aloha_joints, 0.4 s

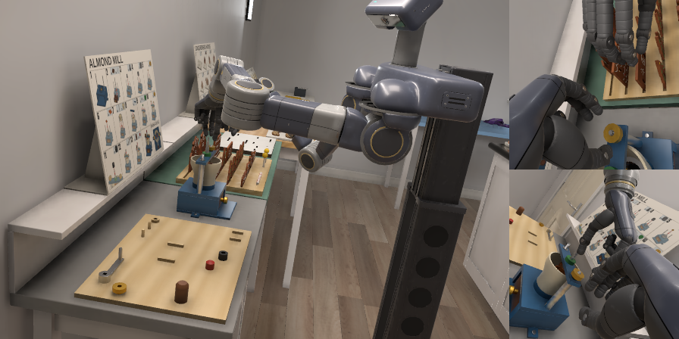R joints 58 48 -28 84 98 -102 -58, 471 -283 216, 22 48 -85, 31 79 53, 20, tips 15 30 124, 21 64 125, 4 64 125, -12 65 122, -28 67 109. L joints -2 95 -84 67 85 -62 12, 516 -172 219, 0 0 -100, -52 86 0, 39, tips 15 -20 124, 24 -74 126, 6 -74 125, -10 -40 66, -22 -39 60. Torso joints 590. Base. Camera 272 1210 549, 7 -95 -29, -99 -11 13
[-0.037, 1.667, -1.460, 1.162, 1.490, -1.074, 0.203, 0.40, 0.015, -0.020, 0.124, 0.024, -0.074, 0.126, 0.006, -0.074, 0.125, -0.010, -0.040, 0.066, -0.022, -0.039, 0.060, 1.011, 0.833, -0.486, 1.471, 1.708, -1.787, -1.014, 0.20, 0.015, 0.030, 0.124, 0.021, 0.064, 0.125, 0.004, 0.064, 0.125, -0.012, 0.065, 0.122, -0.028, 0.067, 0.109, 0.590, 0.000, 0.000, 0.000]

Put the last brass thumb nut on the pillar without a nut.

[0.163, 1.746, -1.477, 1.371, 1.447, -1.109, 0.462, 0.40, 0.014, -0.020, 0.124, 0.023, -0.073, 0.126, 0.006, -0.074, 0.125, -0.010, -0.040, 0.066, -0.022, -0.040, 0.059, 1.011, 0.833, -0.487, 1.471, 1.708, -1.786, -1.013, 0.21, 0.015, 0.029, 0.124, 0.021, 0.064, 0.125, 0.004, 0.065, 0.125, -0.012, 0.065, 0.122, -0.028, 0.067, 0.109, 0.589, 0.000, 0.000, 0.000]
